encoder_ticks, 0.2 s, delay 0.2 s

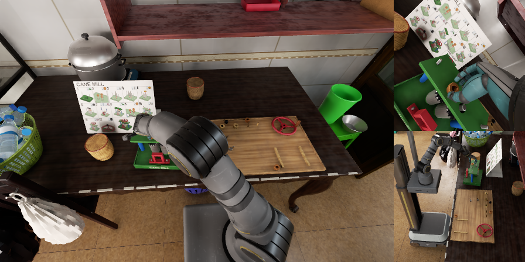R joints -52 37 -13 94 -36 21 66, 490 333 928, 1 2 -100, 99 16 1, 28, tips 14 19 105, 19 59 106, 4 60 105. Torso joints 579. Base. Camera 14 155 1544, 61 -4 -79, -7 -100 0
1451,2472,1902,3114,1641,2289,2802,28,14,19,105,19,59,106,4,60,105,579,0,0,2048

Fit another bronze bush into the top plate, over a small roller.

1455,2463,1907,3113,1645,2299,2793,31,13,17,105,18,62,106,4,62,105,579,0,0,2048
